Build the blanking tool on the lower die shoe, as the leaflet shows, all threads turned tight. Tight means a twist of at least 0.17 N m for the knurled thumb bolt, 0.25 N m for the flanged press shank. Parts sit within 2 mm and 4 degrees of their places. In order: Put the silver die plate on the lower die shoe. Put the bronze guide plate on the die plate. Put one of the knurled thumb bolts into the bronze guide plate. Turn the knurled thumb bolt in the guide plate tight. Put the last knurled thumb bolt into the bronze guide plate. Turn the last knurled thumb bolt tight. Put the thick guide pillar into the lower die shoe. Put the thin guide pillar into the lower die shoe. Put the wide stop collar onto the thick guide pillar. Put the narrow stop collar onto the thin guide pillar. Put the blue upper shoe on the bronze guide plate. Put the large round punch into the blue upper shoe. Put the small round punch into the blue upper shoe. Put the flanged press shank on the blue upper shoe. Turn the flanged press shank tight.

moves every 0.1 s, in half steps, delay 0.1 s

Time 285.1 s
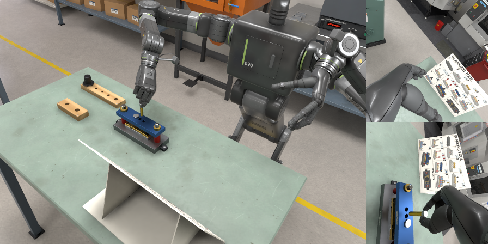C539 R472664473463592491523500403006t515531624i516558626m507546563r490542556l478542551e470615577 L575613408412547497476460588096t515512623i521394624m504394625r487393622l472396602e666631408

hold
hold
hold
hold
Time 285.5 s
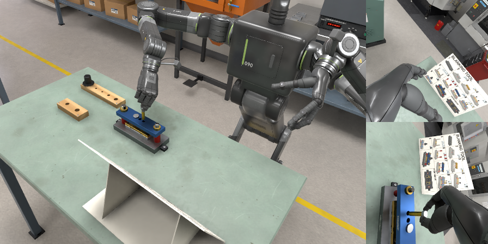C539 R473666472462592492522500402006t515531624i516558626m507546563r490542556l478542551e470615575 L575613408412547497476460589096t515512623i521394624m504394625r487393622l472396602e666631408

hold
hold
R500500502
hold
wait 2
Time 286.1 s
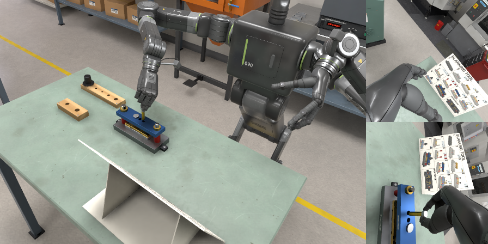C539 R473666472462592492522500402006t515531624i516558626m507546563r490542556l478542551e470615576 L575613408412547497476460589096t515512623i521394624m504394625r487393622l472396602e666631408

hold
R502502498
R503506497
R502508498
R500508500
R500510502
